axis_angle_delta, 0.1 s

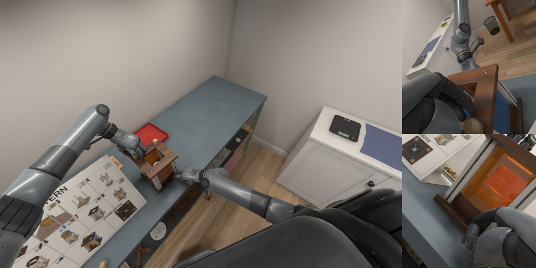R 486 -74 4, 22 25 -94, 64 69 34, 0, tips 35 77 94, 30 110 120, 6 40 65, -13 37 60. L 593 107 198, 1 -2 -100, 43 90 -1, 35, tips 17 -21 124, 26 -72 125, 6 -72 125, -13 -40 64. Base. Camera 121 -27 799, 61 -23 -76, -35 -94 0

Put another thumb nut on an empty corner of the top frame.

right position: -0.1 -0.2 -0.9; rotation: -0.78 0.63 0.02 1.9; thumb: 0.0 0.0 0.0; index: -0.1 -1.1 0.3; middle: 0.0 0.0 0.0; ring: 0.0 0.0 0.0
left position: 0.1 0.0 -0.1; rotation: 0.19 0.89 0.42 0.1; gripper: 3.4; thumb: 0.0 0.0 0.0; index: 0.0 -0.1 0.0; middle: 0.0 0.0 0.0; ring: 0.0 0.0 0.2
base: 0.0 0.0 0.0
